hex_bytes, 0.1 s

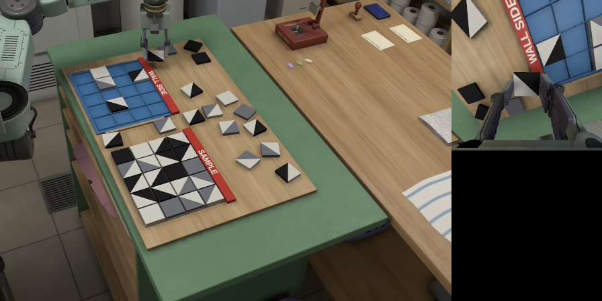R -135 1009 1424, 0 100 1, -100 0 -6, 47. Base. Camera 1081, 5 70 71, 100 -8 0

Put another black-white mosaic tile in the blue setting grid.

81089380980B7FF724A6C800800800
